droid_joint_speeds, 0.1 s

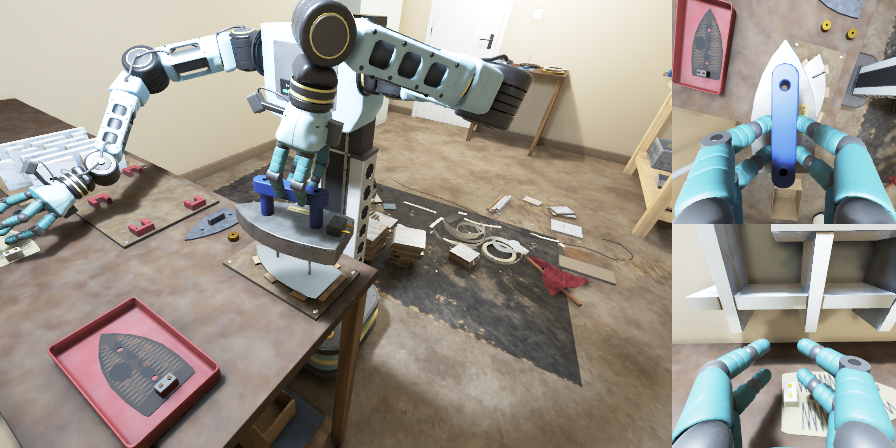R joints 80 43 -119 72 -24 -36 -138, 727 -314 71, 97 -4 -26, -4 -100 0, 28, tips 19 -22 131, 19 22 131, -19 22 131, -19 -22 131. L joints 94 60 -76 101 -79 98 -126, 479 250 243, 4 -16 -99, -98 -20 0, 18, tips 19 18 130, 19 -17 130, -19 -17 130, -19 17 130. Torso joints 698. Base. Camera 837 533 491, -71 -41 -57, -53 85 5

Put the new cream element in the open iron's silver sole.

[-0.01, -0.01, 0.00, -0.02, 0.00, 0.01, 0.00, 0.75, 0.000, 0.000, 0.000, 0.000, 0.000, 0.000, 0.000, 0.000, 0.000, 0.000, 0.000, 0.000, 0.00, -0.01, 0.00, -0.02, 0.00, 0.00, -0.01, 0.97, 0.000, 0.000, 0.000, 0.000, 0.000, 0.000, 0.000, 0.000, 0.000, 0.000, 0.000, 0.000, 0.000, 0.006, -0.088, 0.02]
